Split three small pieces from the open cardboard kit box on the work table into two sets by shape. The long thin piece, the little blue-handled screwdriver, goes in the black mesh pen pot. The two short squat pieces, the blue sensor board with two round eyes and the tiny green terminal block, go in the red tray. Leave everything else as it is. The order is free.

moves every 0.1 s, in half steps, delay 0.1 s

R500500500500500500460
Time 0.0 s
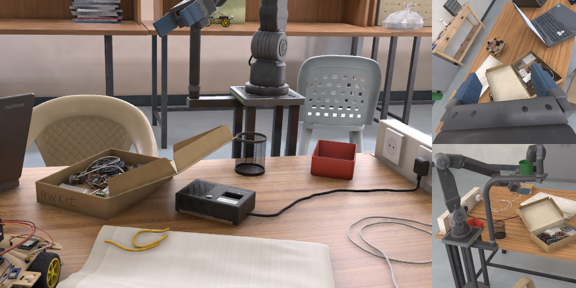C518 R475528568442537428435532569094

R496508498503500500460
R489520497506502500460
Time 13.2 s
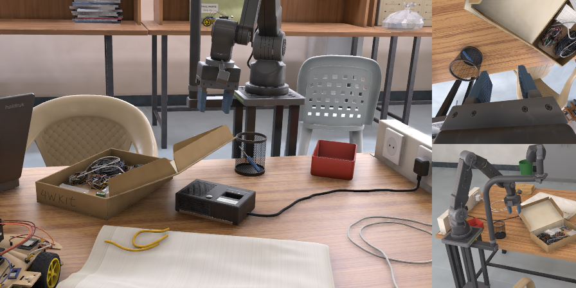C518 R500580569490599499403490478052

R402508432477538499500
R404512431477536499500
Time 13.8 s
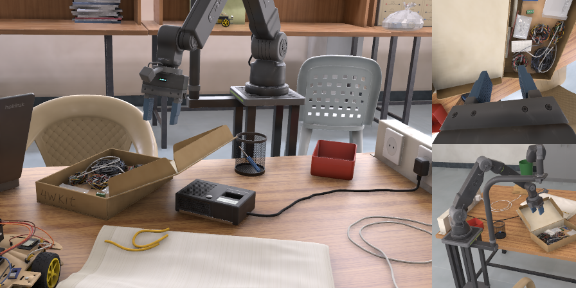C518 R469583547488597479402492520052

R414534424477526499500
R418540429479522501500
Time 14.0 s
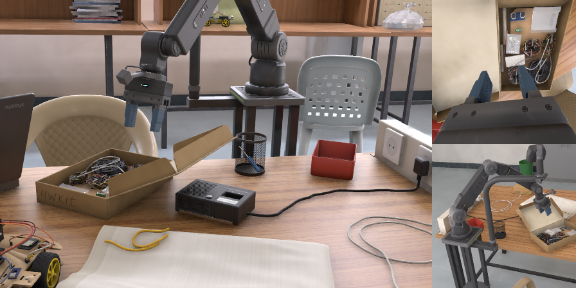C518 R460585540485595473405494531052

R428544436482518501500
R444546448487512501500
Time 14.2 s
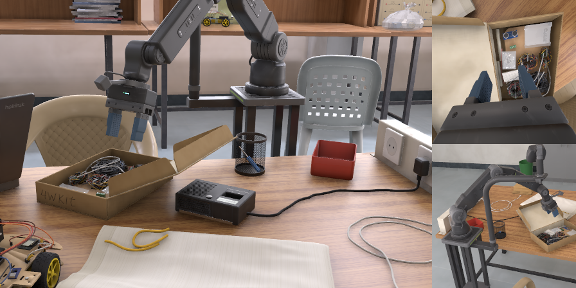C518 R451589532483593467408497539052

R461544460493506501500
R477538472
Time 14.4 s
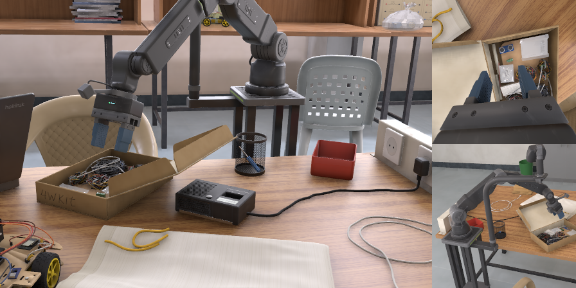C518 R444594527482591463410499544052

R488530484
R495518491
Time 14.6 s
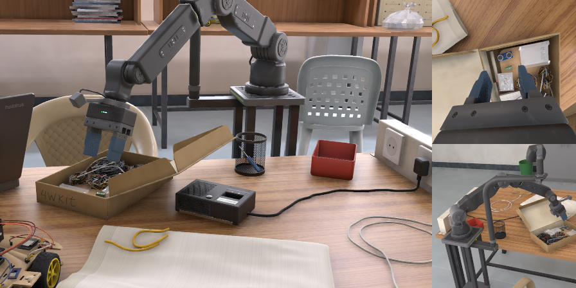C518 R441598523481591463411500545052

R497510494
hold
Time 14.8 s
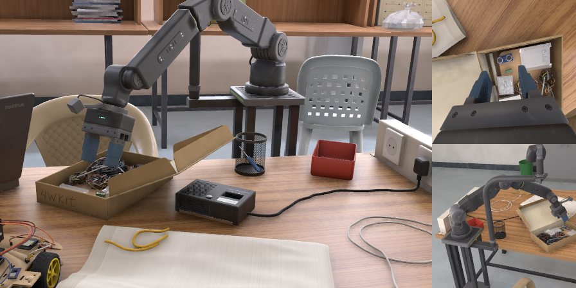C518 R441600523481591462411500545052

hold
hold
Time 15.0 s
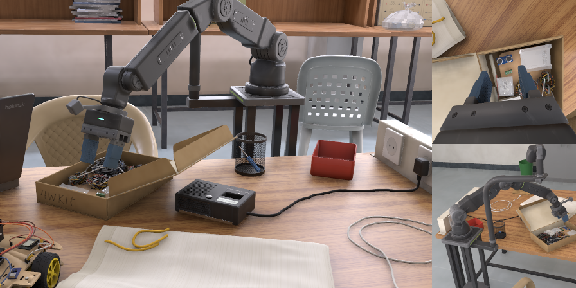C518 R441600522481591462411500545052

R500508497
R497516494
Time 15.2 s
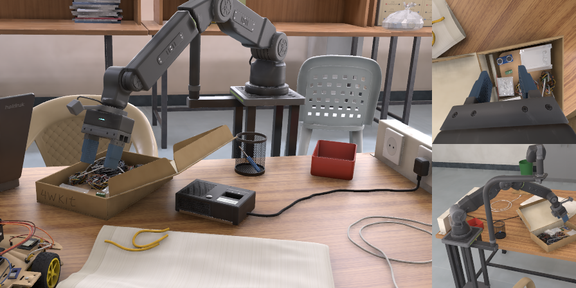C518 R441600522481591462410499545052

R495528488
R491538484
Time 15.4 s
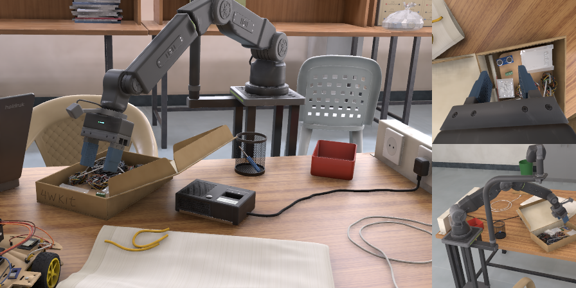C518 R440602522481591462410499545052

R492548483
R492548483
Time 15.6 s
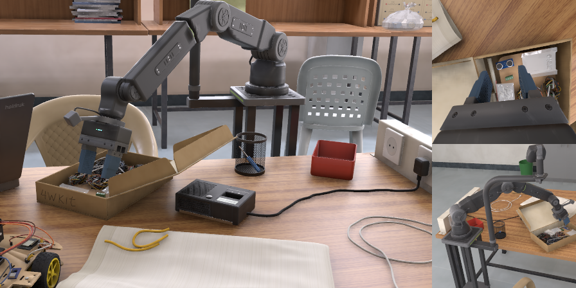C518 R439607520481591463410499545052

R494542484499500499500
R495536488
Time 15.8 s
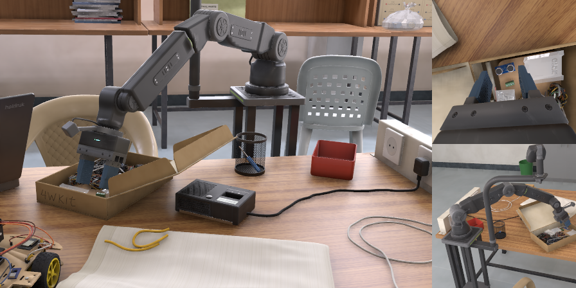C518 R439612518481591463410500545052

R495528491
R495522494
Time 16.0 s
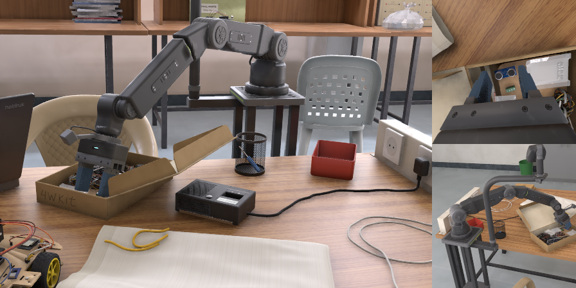C518 R438615517482591462410500545052

R497514497
R499508499
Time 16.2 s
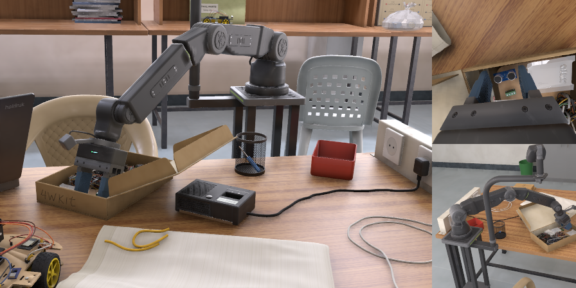C518 R438617516481591462410500545052

hold
hold
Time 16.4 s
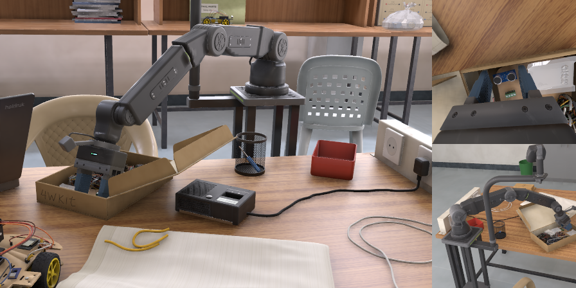C518 R438618516481591462411500545052

hold
R500500500500500500483
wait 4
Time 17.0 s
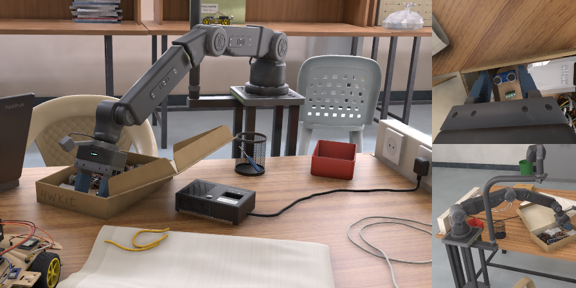C518 R438618516481591462411500545049

hold
hold
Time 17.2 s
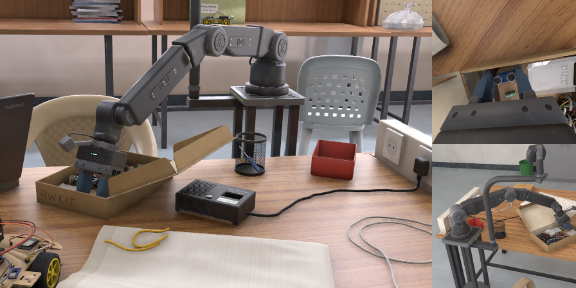C518 R438618516481591462411500545041

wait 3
R500494500
R501484501
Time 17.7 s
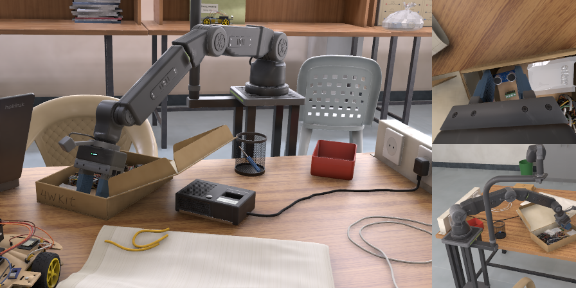C518 R438618516481591462411500545041

R503464503
R504444504
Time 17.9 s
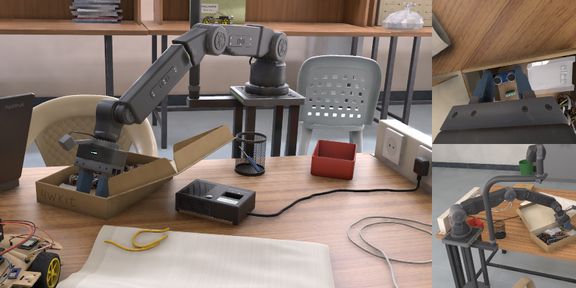C518 R438617516481591462411500545041

R510422507501498499500
R518410513503494497500
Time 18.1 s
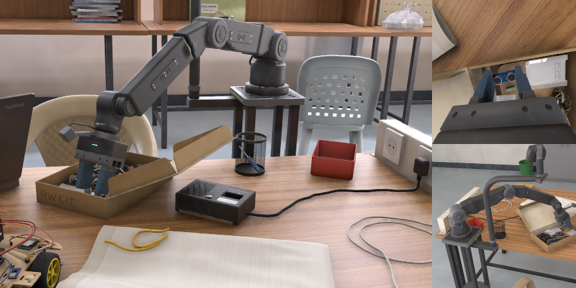C518 R438611517481591462411500545041

R530404518502492496500
R543404526502490496500
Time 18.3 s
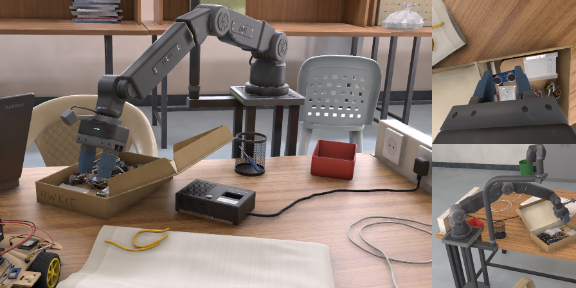C518 R440599518483591462409501542041

R557410532503488494500
R566420537502486493500
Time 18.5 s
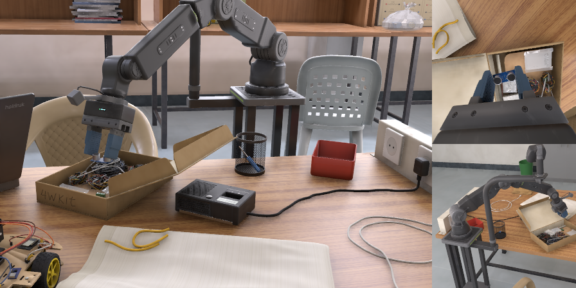C518 R444592521485591462408502540041

R576432541502484493500
R583440546503484494500
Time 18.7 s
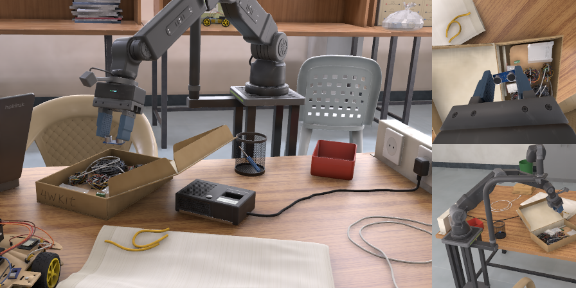C518 R451583524489592462407503535041

R590450548503484494500
R596458548502482493500
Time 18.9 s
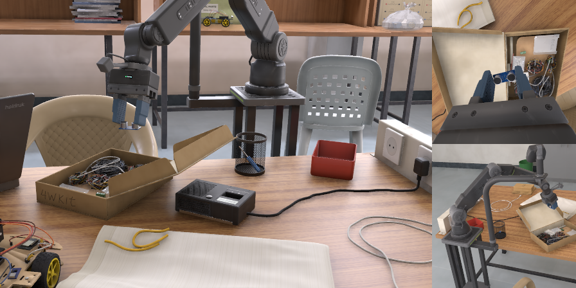C518 R459576529493592462405505530041

R597466549503482494500
R598472551503482494500
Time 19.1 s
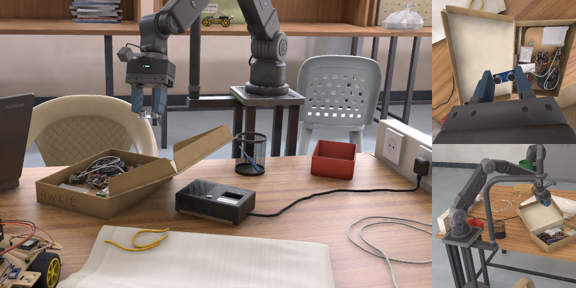C518 R469572534497592462403507524041

R600478552502480496500
R603484552500478494500
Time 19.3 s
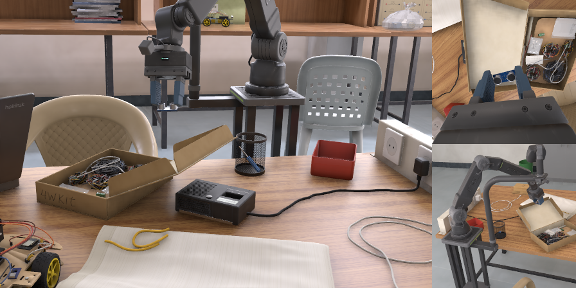C518 R479569540500593463402508518041

R603490552502478493500
R603494552503476494500
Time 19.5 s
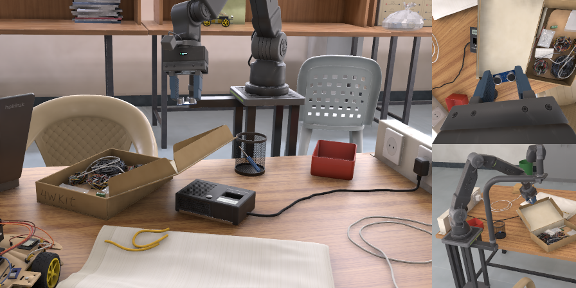C518 R489567545505593463401509510041

R604498551502474496500
R605502552502474496500
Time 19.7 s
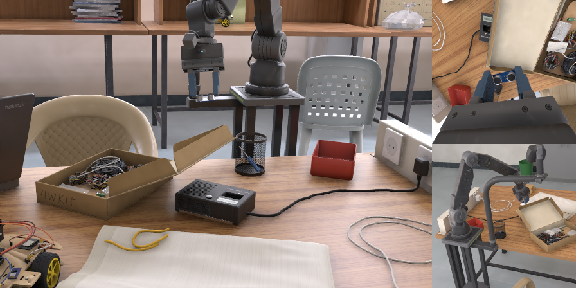C518 R503566552510593464401511500041

R604506554503472494500
R603510552503470494500
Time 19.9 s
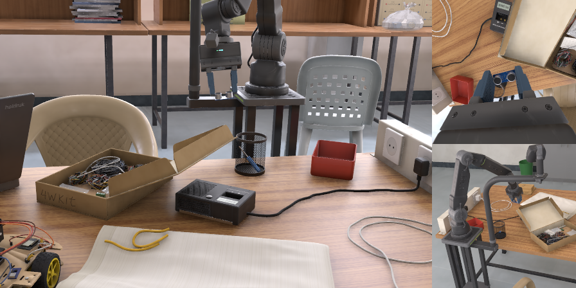C518 R514566558515593466401512491041

R603514550502470496500
R604518551503468497500
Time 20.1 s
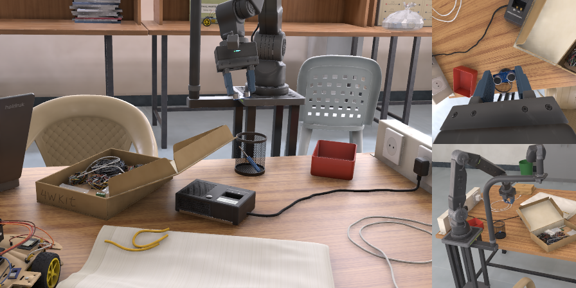C518 R522567562519593468402514483041

R603522552503466497500
R600524552503464497500
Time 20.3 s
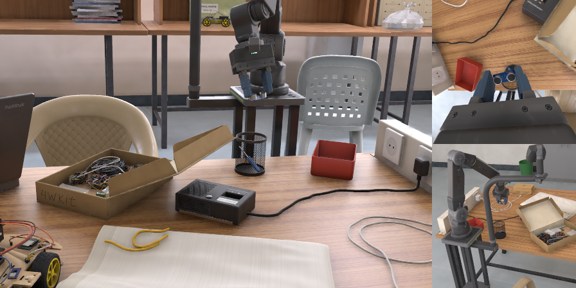C518 R535569569524593472406515469041

R597528549503462497500
R594532549504462499500
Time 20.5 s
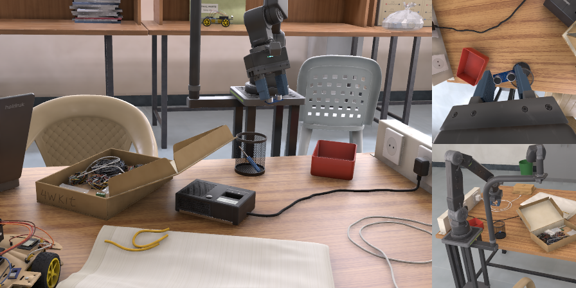C518 R543571573527593475409515461041

R590538548503462500500
R586540546504462502500
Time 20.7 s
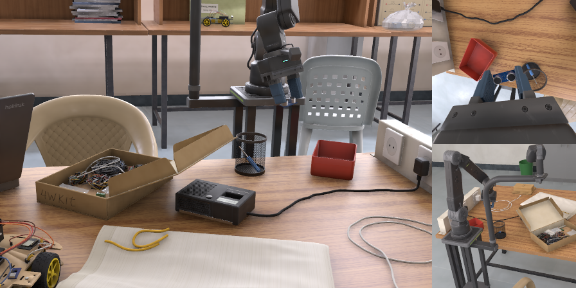C518 R552574578530593480416516449041

R582544544504462504500
R579550541503462506500
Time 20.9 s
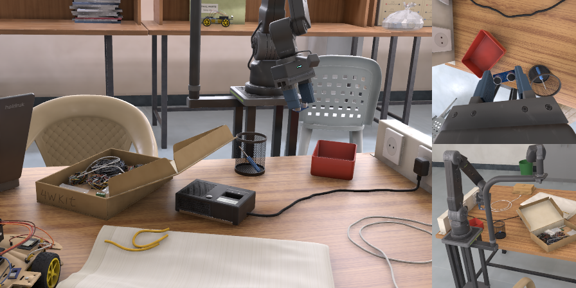C518 R561578583532594485423516438041

R575558540504464507500
R569564537502464509500
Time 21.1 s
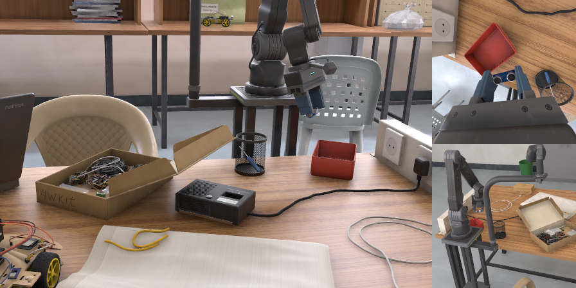C518 R569583587531595490432515428041

R562572532501466513500
R553582528501470516500
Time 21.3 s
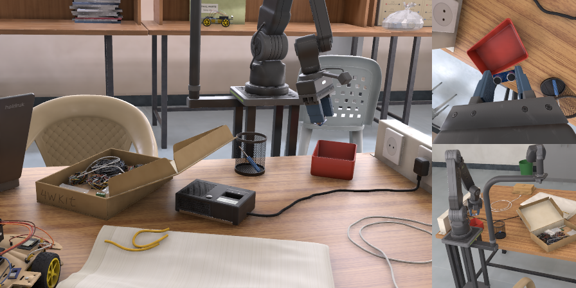C518 R577590591529596495441514420041

R539586521499476517500
R525582515496480517500
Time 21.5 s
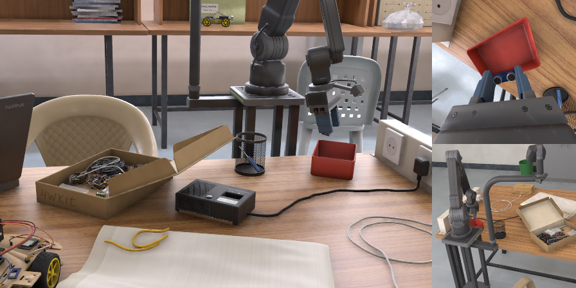C518 R583600595522598499452510413041

R514572509495486515500
R506562503495492513500
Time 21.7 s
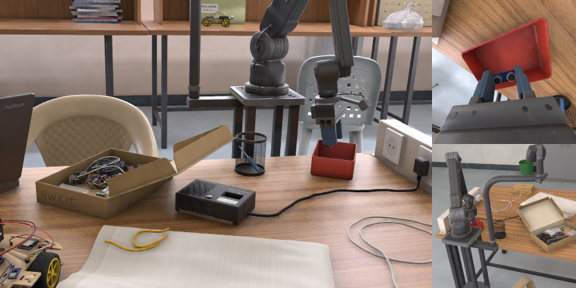C518 R585607596517598499456507411041

R501548499495496510500
R500536500495496507500
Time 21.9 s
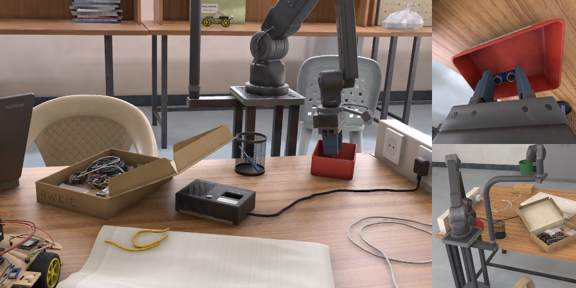C518 R586615597512599498459503409041

R500522500
R499514501500498503500
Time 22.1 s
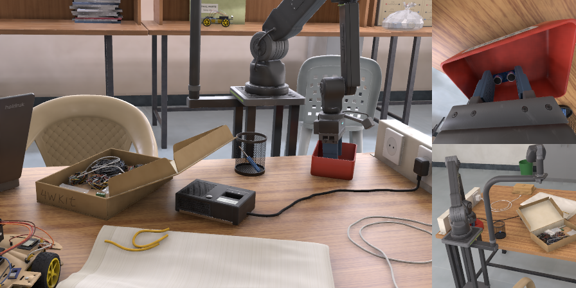C518 R586618597510599496460501408041

hold
hold
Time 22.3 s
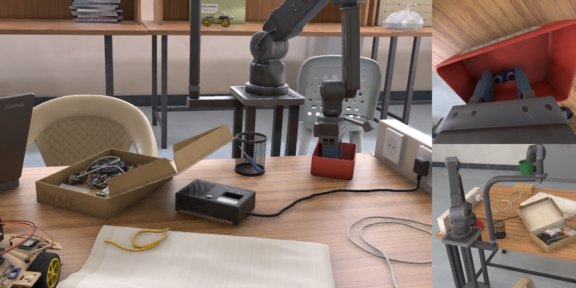C518 R585619597509600496461500408041

hold
R500500500499500501511
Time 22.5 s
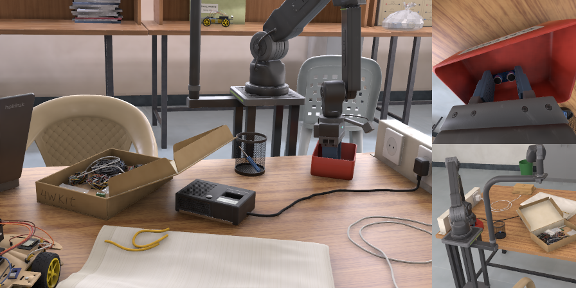C518 R585619597509600496461500408041

hold
R500500500500500500500
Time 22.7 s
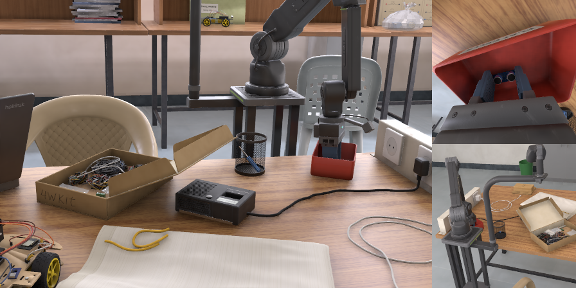C518 R586619597508600496461499408041

hold
hold
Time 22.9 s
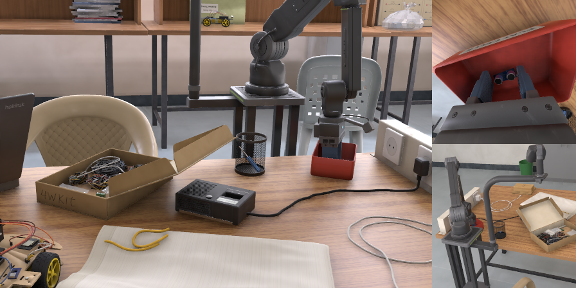C518 R585619597508600496461500408051

hold
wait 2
R500488500500502497480
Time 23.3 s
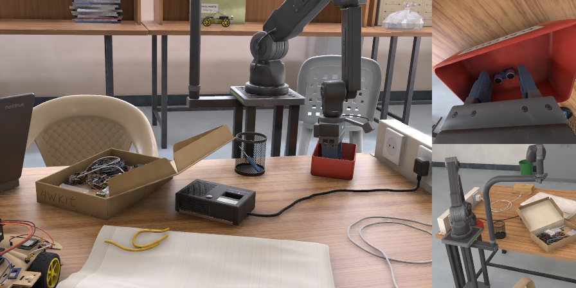C518 R585619597508600496461500408052

R500474500503502494500
R497452497505506490500
